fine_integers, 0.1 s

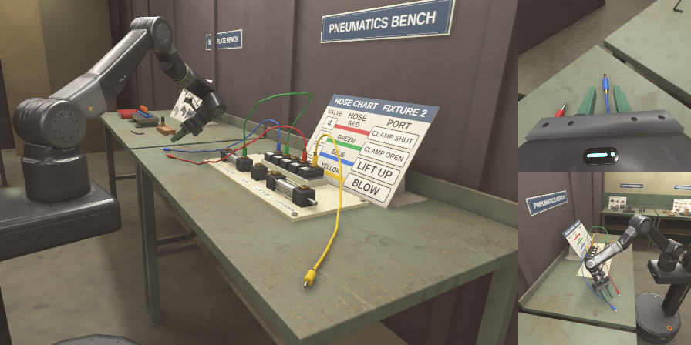R 572 351 58, -48 60 -64, 79 62 -1, 32. Base. Camera -108 -986 356, 62 73 -29, 77 -64 3
57225,35085,5772,-10154,-20752,-4688,3163,0,0,0

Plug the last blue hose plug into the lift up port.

56633,35905,5081,-10155,-20753,-4684,3163,-8,6,0
